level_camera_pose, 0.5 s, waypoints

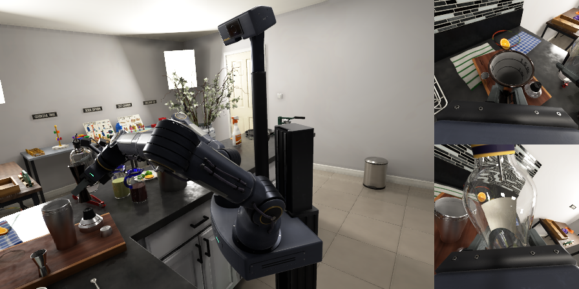R -587 295 885, -91 31 -28, -41 -56 72, 73. L -477 293 694, -79 62 -3, -4 0 100, 23. Base. Camera 1466, -2 25 97, 100 8 0
R353574471409531472459444572073 L381573424421562497496500600023 B500500500

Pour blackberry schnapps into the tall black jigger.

R350569468405524478468418547064 L381573424421562497496500600000
